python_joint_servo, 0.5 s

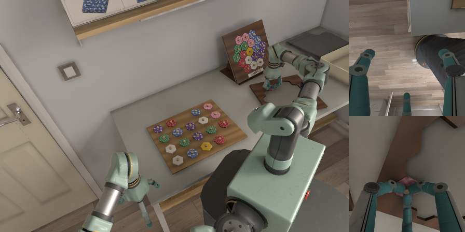R joints 84 90 -91 63 -117 100 -15, 306 -734 815, 0 0 -100, -73 69 0, 8, tips 0 -12 132, 10 6 132, -9 6 132. L joints 97 56 -76 127 -121 130 -64, 375 252 959, 0 0 -100, 0 -100 0, 142, tips 0 82 147, 71 -41 147, -71 -41 147. Torso joints 262. Base. Camera -57 435 1781, 51 -50 -70, -78 -61 -14
right.servo_j([1.463, 1.567, -1.593, 1.098, -2.050, 1.752, -0.253])
right.gripper.move(0.008)
right.move_thumb(0.000, -0.012, 0.132)
right.move_index(0.010, 0.006, 0.132)
right.move_middle(-0.009, 0.006, 0.132)
left.servo_j([1.695, 0.972, -1.321, 2.211, -2.120, 2.270, -1.113])
left.gripper.move(0.142)
left.move_thumb(0.000, 0.082, 0.147)
left.move_index(0.071, -0.041, 0.147)
left.move_middle(-0.071, -0.041, 0.147)
torso.move(0.262)
base.move(0.000, 0.000, 0.000)

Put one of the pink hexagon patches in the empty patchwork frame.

right.servo_j([1.461, 1.561, -1.594, 1.092, -2.047, 1.750, -0.254])
right.gripper.move(0.013)
right.move_thumb(0.000, -0.016, 0.132)
right.move_index(0.013, 0.007, 0.132)
right.move_middle(-0.012, 0.008, 0.132)
left.servo_j([1.696, 0.971, -1.321, 2.210, -2.120, 2.270, -1.112])
